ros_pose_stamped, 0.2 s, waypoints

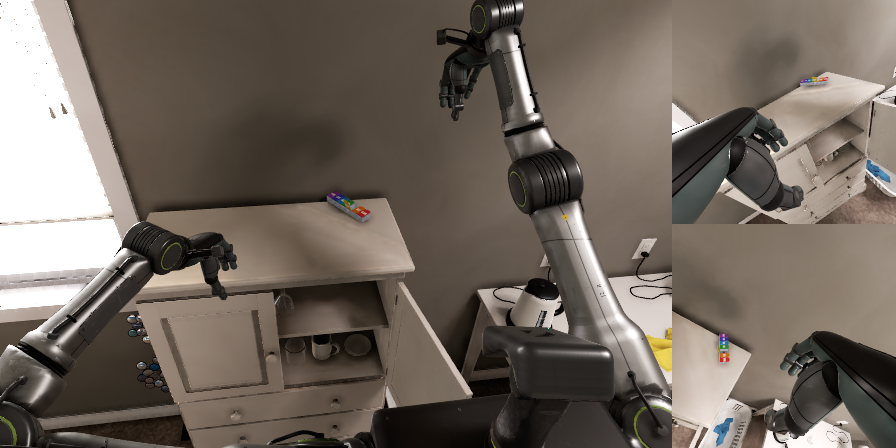R 741 -118 1776, -2 1 -100, 100 -10 -2, 67, tips 18 13 148, 25 98 150, 5 97 149, -15 98 145, -32 101 130. L 509 435 1492, 6 -23 -97, -99 12 -10, 67, tips 18 -13 148, 25 -98 150, 5 -97 149, -15 -98 145, -32 -101 130. Camera -192 285 2140, 80 -11 -59, -13 -99 1
right_pose: {position: {x: 0.7408, y: -0.1183, z: 1.7757}, orientation: {x: -0.740, y: -0.672, z: 0.002, w: 0.011}}
right_gripper: {position: 0.0667}
right_thumb: {thumb_x: 0.0179, thumb_y: 0.0134, thumb_z: 0.1482}
right_index: {index_x: 0.0249, index_y: 0.0983, index_z: 0.1497}
right_middle: {middle_x: 0.0048, middle_y: 0.0974, middle_z: 0.1491}
right_ring: {ring_x: -0.0148, ring_y: 0.0980, ring_z: 0.1447}
right_little: {little_x: -0.0323, little_y: 0.1014, little_z: 0.1301}
left_pose: {position: {x: 0.5093, y: 0.4351, z: 1.4917}, orientation: {x: 0.653, y: -0.748, z: 0.109, w: 0.051}}
left_gripper: {position: 0.0667}
left_thumb: {thumb_x: 0.0181, thumb_y: -0.0132, thumb_z: 0.1482}
left_index: {index_x: 0.0249, index_y: -0.0982, index_z: 0.1497}
left_middle: {middle_x: 0.0049, middle_y: -0.0973, middle_z: 0.1491}
left_ring: {ring_x: -0.0148, ring_y: -0.0985, ring_z: 0.1446}
left_little: {little_x: -0.0323, little_y: -0.1014, little_z: 0.1301}

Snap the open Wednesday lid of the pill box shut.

right_pose: {position: {x: 0.7550, y: -0.1097, z: 1.7560}, orientation: {x: -0.752, y: -0.659, z: -0.001, w: 0.014}}
right_gripper: {position: 0.0629}
right_thumb: {thumb_x: 0.0180, thumb_y: 0.0154, thumb_z: 0.1482}
right_index: {index_x: 0.0249, index_y: 0.0943, index_z: 0.1497}
right_middle: {middle_x: 0.0048, middle_y: 0.0934, middle_z: 0.1491}
right_ring: {ring_x: -0.0148, ring_y: 0.0940, ring_z: 0.1447}
right_little: {little_x: -0.0323, little_y: 0.0974, little_z: 0.1301}
left_pose: {position: {x: 0.5341, y: 0.4382, z: 1.4774}, orientation: {x: 0.635, y: -0.757, z: 0.144, w: 0.058}}
left_gripper: {position: 0.0604}
left_thumb: {thumb_x: 0.0181, thumb_y: -0.0152, thumb_z: 0.1482}
left_index: {index_x: 0.0249, index_y: -0.0942, index_z: 0.1497}
left_middle: {middle_x: 0.0049, middle_y: -0.0933, middle_z: 0.1491}
left_ring: {ring_x: -0.0148, ring_y: -0.0944, ring_z: 0.1446}
left_little: {little_x: -0.0323, little_y: -0.0974, little_z: 0.1301}
